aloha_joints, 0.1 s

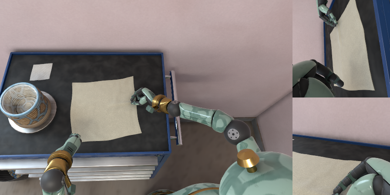R joints 102 -17 47 56 66 8 -52, 485 201 977, -7 73 -68, 99 11 1, 0, tips 13 34 103, 14 46 104, 5 38 54. L joints 149 128 72 128 76 85 133, 303 422 1033, 33 48 -81, -82 57 0, 33, tips 13 -8 104, 13 -70 106, 5 -36 62. Torso joints 713. Camera 110 199 1774, 44 -6 -90, -3 -100 5
[2.599, 2.237, 1.248, 2.232, 1.334, 1.482, 2.323, 0.41, 0.013, -0.008, 0.104, 0.013, -0.070, 0.106, 0.005, -0.036, 0.062, 1.773, -0.296, 0.816, 0.983, 1.148, 0.132, -0.906, 0.00, 0.013, 0.034, 0.103, 0.014, 0.046, 0.104, 0.005, 0.038, 0.054, 0.713]

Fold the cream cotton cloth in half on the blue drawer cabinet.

[2.599, 2.237, 1.248, 2.232, 1.334, 1.481, 2.323, 0.41, 0.013, -0.008, 0.104, 0.013, -0.071, 0.106, 0.005, -0.036, 0.062, 1.796, -0.301, 0.799, 0.990, 1.179, 0.122, -0.908, 0.40, 0.013, 0.006, 0.105, 0.013, 0.072, 0.106, 0.005, 0.037, 0.060, 0.713]
